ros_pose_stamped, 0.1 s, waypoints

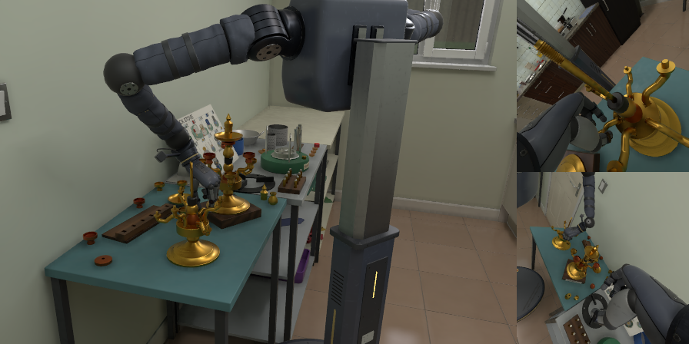R 373 -177 489, 0 0 -100, 28 96 0, 25, tips 15 19 124, 15 74 125, 6 44 74, -10 40 66, -21 40 59. L 246 297 129, 6 -1 -100, 86 51 4, 8, tips 16 -30 124, 16 -64 126, 7 -42 70, -10 -41 61, -22 -40 55. Base. Camera -824 814 656, 79 -52 -33, -54 -84 3
right_pose: {position: {x: 0.3729, y: -0.1767, z: 0.4889}, orientation: {x: -0.143, y: -0.990, z: 0.000, w: 0.001}}
right_gripper: {position: 0.0246}
right_thumb: {thumb_x: 0.0154, thumb_y: 0.0193, thumb_z: 0.1240}
right_index: {index_x: 0.0148, index_y: 0.0740, index_z: 0.1253}
right_middle: {middle_x: 0.0064, middle_y: 0.0437, middle_z: 0.0740}
right_ring: {ring_x: -0.0102, ring_y: 0.0400, ring_z: 0.0662}
right_little: {little_x: -0.0212, little_y: 0.0395, little_z: 0.0594}
left_pose: {position: {x: 0.2458, y: 0.2971, z: 0.1293}, orientation: {x: 0.494, y: 0.869, z: 0.009, w: 0.028}}
left_gripper: {position: 0.0083}
left_thumb: {thumb_x: 0.0156, thumb_y: -0.0299, thumb_z: 0.1243}
left_index: {index_x: 0.0157, index_y: -0.0638, index_z: 0.1256}
left_middle: {middle_x: 0.0067, middle_y: -0.0424, middle_z: 0.0703}
left_ring: {ring_x: -0.0096, ring_y: -0.0410, ring_z: 0.0610}
left_little: {little_x: -0.0215, little_y: -0.0398, little_z: 0.0553}
base: {forward: 0.0000, left: 0.0000, turn_left: 0.000}

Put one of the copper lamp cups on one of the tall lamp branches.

right_pose: {position: {x: 0.3734, y: -0.1772, z: 0.4890}, orientation: {x: -0.143, y: -0.990, z: 0.000, w: 0.001}}
right_gripper: {position: 0.0242}
right_thumb: {thumb_x: 0.0153, thumb_y: 0.0192, thumb_z: 0.1240}
right_index: {index_x: 0.0147, index_y: 0.0739, index_z: 0.1253}
right_middle: {middle_x: 0.0064, middle_y: 0.0434, middle_z: 0.0734}
right_ring: {ring_x: -0.0102, ring_y: 0.0401, ring_z: 0.0659}
right_little: {little_x: -0.0209, little_y: 0.0395, little_z: 0.0596}
left_pose: {position: {x: 0.2493, y: 0.2950, z: 0.1382}, orientation: {x: 0.494, y: 0.869, z: 0.009, w: 0.028}}
left_gripper: {position: 0.0085}
left_thumb: {thumb_x: 0.0146, thumb_y: -0.0292, thumb_z: 0.1243}
left_index: {index_x: 0.0155, index_y: -0.0635, index_z: 0.1256}
left_middle: {middle_x: 0.0057, middle_y: -0.0437, middle_z: 0.0739}
left_ring: {ring_x: -0.0097, ring_y: -0.0399, ring_z: 0.0641}
left_little: {little_x: -0.0215, little_y: -0.0387, little_z: 0.0588}
base: {forward: 0.0000, left: 0.0000, turn_left: -0.001}
